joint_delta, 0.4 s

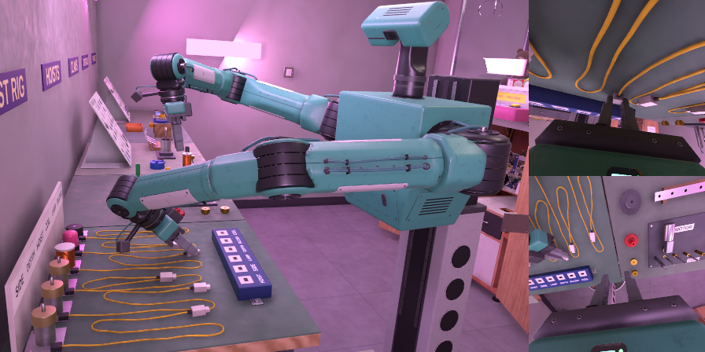R joints 107 56 -92 101 -71 104 -126, 543 -318 226, -14 3 -99, -12 -99 -1, 28. L joints 89 -7 -116 47 -35 95 -125, 564 -100 19, -69 -11 -72, 16 -99 0, 16. Torso joints 589. Base. Camera 811 878 480, -39 -88 -26, -92 39 6

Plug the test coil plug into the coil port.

R500500500501500500500500 L562530505601477435530484 B500500500
